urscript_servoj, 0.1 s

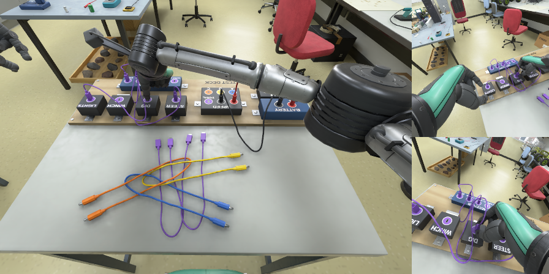R joints 92 1 -84 73 45 -70 89, 601 169 70, 5 33 -94, 99 -11 2, 1, tips 10 35 125, 18 56 127, 7 45 63, -10 43 56, -22 41 50. L joints 89 87 -61 97 109 -66 17, 523 384 212, 0 -46 -89, -100 1 -1, 13, tips 15 -27 124, 15 -66 125, 6 -43 74, -10 -40 66, -21 -39 59. Torso joints 198. Base. Head 0 40. Camera 162 0 400, 64 0 -77, 0 -100 0
servoj([1.6110, 0.0225, -1.4631, 1.2774, 0.7888, -1.2134, 1.5566]) # right
rq_move(253) # right
set_thumb([0.010, 0.035, 0.125]) # right
set_index([0.018, 0.056, 0.127]) # right
set_middle([0.007, 0.045, 0.063]) # right
set_ring([-0.010, 0.043, 0.056]) # right
set_little([-0.022, 0.041, 0.050]) # right
servoj([1.5611, 1.5184, -1.0721, 1.6861, 1.8973, -1.1437, 0.2993]) # left
rq_move(221) # left
set_thumb([0.015, -0.027, 0.124]) # left
set_index([0.015, -0.066, 0.125]) # left
set_middle([0.006, -0.043, 0.074]) # left
set_ring([-0.010, -0.040, 0.066]) # left
set_little([-0.021, -0.039, 0.059]) # left
set_torso([0.198])
set_base([0.000, 0.000, 0.0000])
set_head([0.0004, 0.6967])

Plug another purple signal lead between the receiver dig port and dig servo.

servoj([1.6069, 0.0097, -1.4685, 1.2713, 0.7699, -1.2362, 1.5976]) # right
rq_move(255) # right
set_thumb([0.017, 0.057, 0.117]) # right
set_index([0.020, 0.035, 0.118]) # right
set_middle([0.006, 0.045, 0.063]) # right
servoj([1.5611, 1.5180, -1.0722, 1.6849, 1.8975, -1.1440, 0.2986]) # left
set_middle([0.007, -0.043, 0.073]) # left
set_little([-0.021, -0.040, 0.059]) # left
set_base([0.000, 0.000, 0.0002])
set_head([0.0031, 0.6955])
